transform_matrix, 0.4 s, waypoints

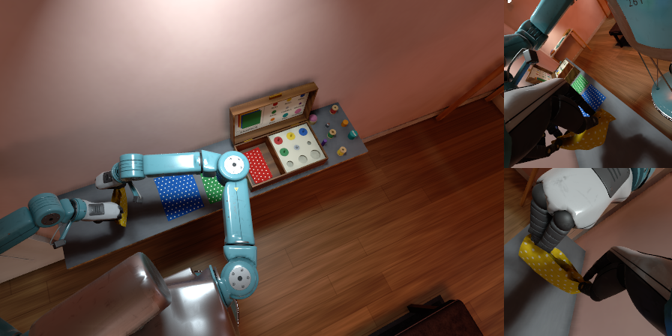R 518 16 171, 17 -5 -98, 30 95 0, 0, tips 16 40 123, 17 54 123, 7 45 63. L 413 47 172, 7 -1 -100, 15 99 0, 0, tips 15 -36 124, 17 -51 125, 6 -45 64. Base. Camera 80 -197 1136, 32 -23 -92, -40 -91 9
right matrix: -0.939 0.301 0.168 0.518 0.296 0.954 -0.051 0.016 -0.175 0.002 -0.985 0.171; gripper: 0.000; thumb: 0.016 0.040 0.123; index: 0.017 0.054 0.123; middle: 0.007 0.045 0.063
left matrix: -0.986 0.150 0.070 0.413 0.149 0.989 -0.014 0.047 -0.071 -0.004 -0.997 0.172; gripper: 0.000; thumb: 0.015 -0.036 0.124; index: 0.017 -0.051 0.125; middle: 0.006 -0.045 0.064
base: 0.000 0.000 0.000

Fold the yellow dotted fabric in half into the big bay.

right matrix: -0.975 0.060 0.214 0.516 0.059 0.998 -0.008 0.033 -0.214 0.005 -0.977 0.174; thumb: 0.017 0.049 0.119; index: 0.018 0.045 0.120
left matrix: -0.996 -0.083 0.045 0.407 -0.083 0.997 0.002 0.037 -0.045 -0.002 -0.999 0.175; thumb: 0.016 -0.043 0.122; index: 0.018 -0.046 0.123; middle: 0.006 -0.045 0.063
